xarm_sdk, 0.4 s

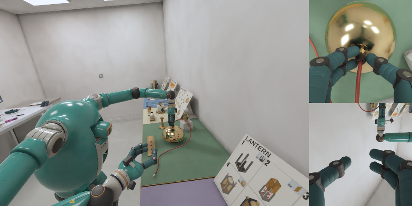R 421 -264 298, 57 82 0, -82 57 1, 28, tips 0 -23 146, 12 22 147, -12 22 147. L 592 241 146, 1 0 -100, 44 90 0, 10, tips 0 17 145, 12 -9 147, -12 -11 146. Base. Camera 453 -738 643, 1 95 -30, 99 -5 -10
right.set_servo_cartesian([420.9, -263.8, 298.3, 113.3, 89.6, 168.2])
right.set_gripper_position(190)
right.move_thumb(0.0, -23.2, 145.6)
right.move_index(11.5, 22.0, 146.6)
right.move_middle(-11.5, 22.0, 146.6)
left.set_servo_cartesian([591.9, 241.0, 145.9, 180.0, 0.3, 154.1])
left.set_gripper_position(69)
left.move_thumb(0.0, 17.0, 145.3)
left.move_index(11.5, -9.3, 146.8)
left.move_middle(-11.5, -11.5, 146.2)
base.move(0.0, 0.0, 0.0)

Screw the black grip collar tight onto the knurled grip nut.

right.set_servo_cartesian([421.0, -263.6, 298.3, 114.5, 89.6, 169.4])
right.move_thumb(0.0, -23.4, 145.5)
right.move_index(11.5, 22.1, 146.5)
right.move_middle(-11.5, 22.1, 146.6)
left.set_servo_cartesian([592.0, 241.7, 145.8, 179.7, 0.1, 103.3])
left.set_gripper_position(0)
left.move_thumb(0.0, 8.0, 142.3)
left.move_index(11.5, -3.3, 143.8)
left.move_middle(-11.5, -3.0, 144.3)
